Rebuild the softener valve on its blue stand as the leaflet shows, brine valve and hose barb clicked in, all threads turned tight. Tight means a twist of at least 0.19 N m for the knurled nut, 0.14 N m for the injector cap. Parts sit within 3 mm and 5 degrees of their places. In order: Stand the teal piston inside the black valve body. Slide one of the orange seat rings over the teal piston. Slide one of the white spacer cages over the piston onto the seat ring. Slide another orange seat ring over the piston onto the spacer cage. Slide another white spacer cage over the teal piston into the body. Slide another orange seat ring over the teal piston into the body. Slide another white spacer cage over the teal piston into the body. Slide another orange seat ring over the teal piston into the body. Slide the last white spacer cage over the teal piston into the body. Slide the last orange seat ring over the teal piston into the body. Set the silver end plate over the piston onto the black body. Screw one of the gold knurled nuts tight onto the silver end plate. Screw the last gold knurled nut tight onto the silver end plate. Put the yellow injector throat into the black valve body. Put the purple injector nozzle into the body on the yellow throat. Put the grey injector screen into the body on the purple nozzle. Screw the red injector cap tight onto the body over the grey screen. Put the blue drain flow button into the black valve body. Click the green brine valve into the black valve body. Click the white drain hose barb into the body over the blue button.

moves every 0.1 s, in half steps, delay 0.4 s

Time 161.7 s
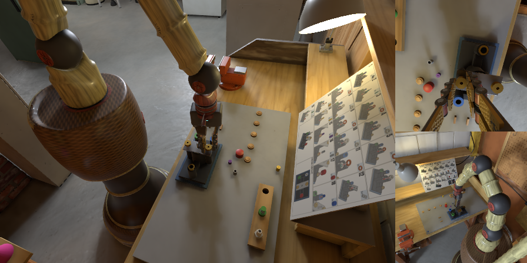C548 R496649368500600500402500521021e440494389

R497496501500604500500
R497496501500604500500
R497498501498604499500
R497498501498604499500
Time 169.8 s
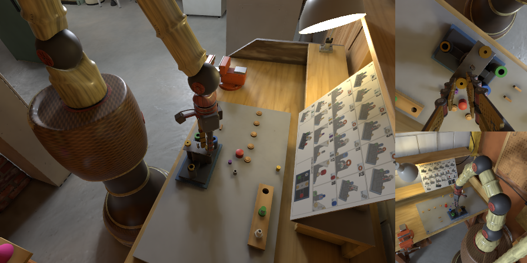C548 R495650367500600500477500597021e439495389

R499496502500604500500
R499496502500604500500
R499496502500604500500
R499496502500604500500
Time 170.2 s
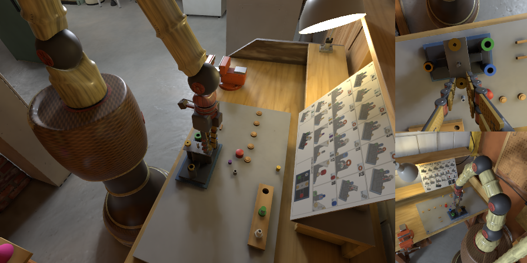C548 R495650367500600500552500585021e439495389

R499496502498604499500
R499496502498604499500
R499496502500604500500
R497496501500604500500
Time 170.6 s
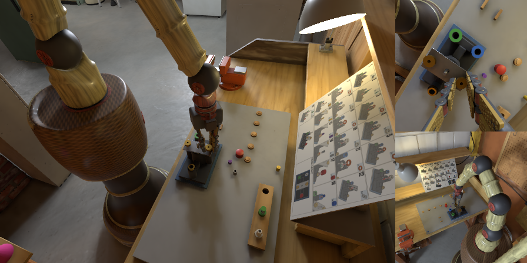C548 R495650368500600500595500532021e439495388

R497496501500604500500
R498496499500604500500
R498496499500604500500
R497496501498604499500
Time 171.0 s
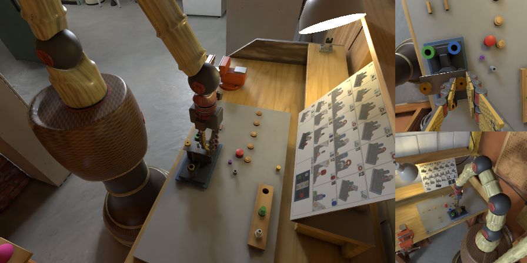C548 R495650368500600500585500447021e439495389

R497496501498596499500
R497496501500560500500
R497496501500522500500
hold
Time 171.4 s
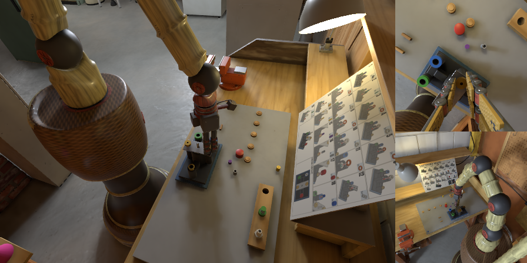C548 R495650368500600500523500403021e439495389

hold
R497496501500498500510
R497496501500496500507
R497496501500492500500
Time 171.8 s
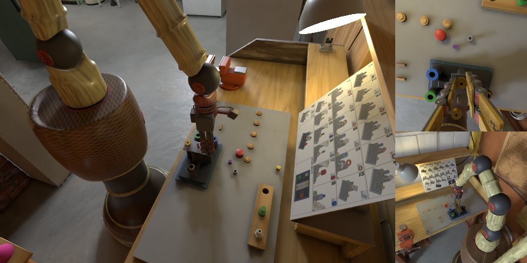C548 R495650368500600500486500401021e439495389

R497496501500482500500
R497496501500462500500
R497496501500442500500
R497496501500420500500
R497496501500404500500
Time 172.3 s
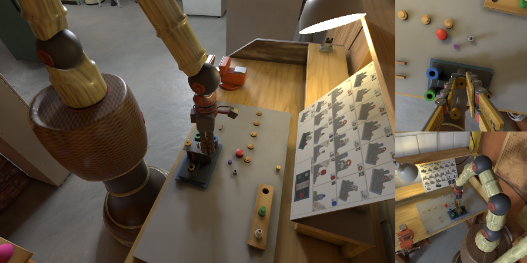C548 R495650368500600500491500400023e439495389

R497496501501398498500
R497498501501396498500
R496498498500396500500
R496496498500396500500
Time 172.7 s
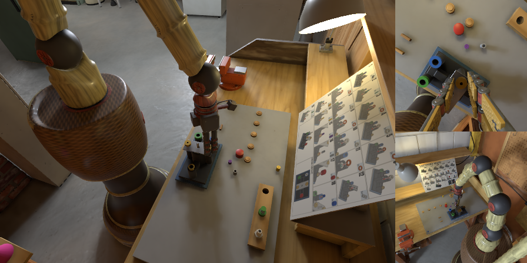C548 R495650368500600500540500408029e440495389

R497496501500396500500
R497496501500396500500
R497496501500396500500
R497496501500398500500
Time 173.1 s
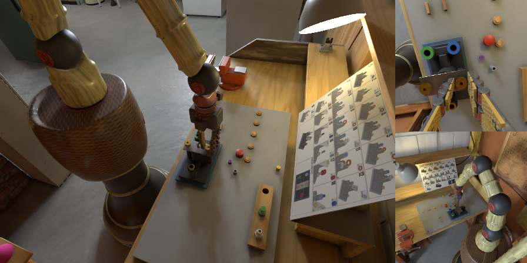C548 R495650367500600500593500463029e439495389

R497498501500398500500
R497498501500396500500
R500496500500396500500
R499496502500396500500
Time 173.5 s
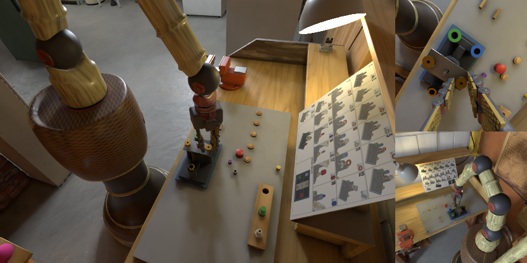C548 R495650368500600500595500531029e439495389

R497496501500396500500
R497496501500396500500
R497496501501396498500
R497498501501396498500
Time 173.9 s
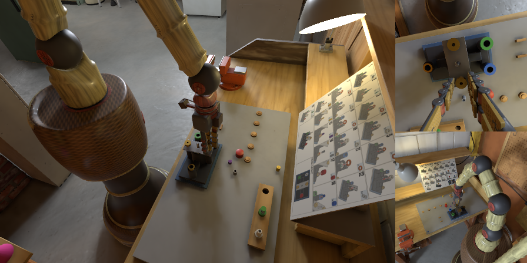C548 R496650367500600500537500593029e440495389

R497498501500396500500
R497496501500396500500
R497496501500396500500
R497496501498396499500
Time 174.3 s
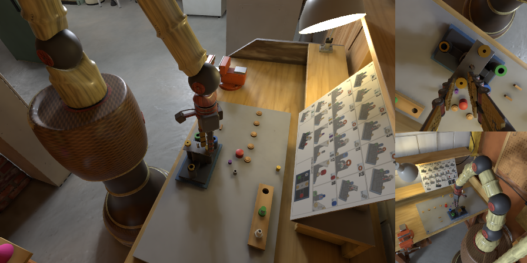C548 R495650368500600500460500592029e439495389

R499496502498396499500
R497496503500396500500
R497496501500396500500
R497498501500398500500
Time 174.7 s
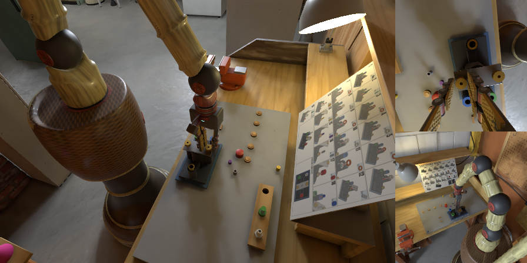C548 R495650367500600500407500536029e440495388

R497496501500398500500
R497496501500404500500
R497496501500440500500
R497498501500478500500
